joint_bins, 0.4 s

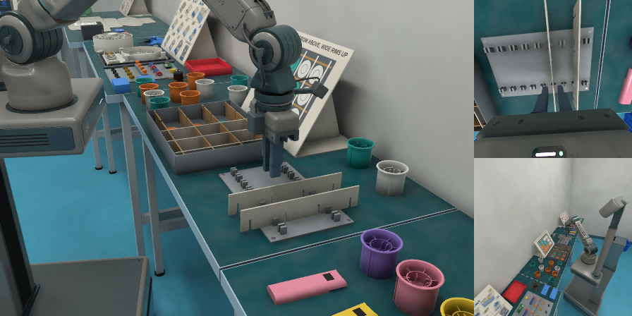R joints 26 51 -14 78 14 53 -59, 566 -349 849, 0 0 -100, 27 -96 0, 18. Torso joints 493. Base. Camera 423 -1113 1236, 9 90 -43, 99 -10 -1

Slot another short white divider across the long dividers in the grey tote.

122 145 129 106 129 133 140 41 128 128 128 128
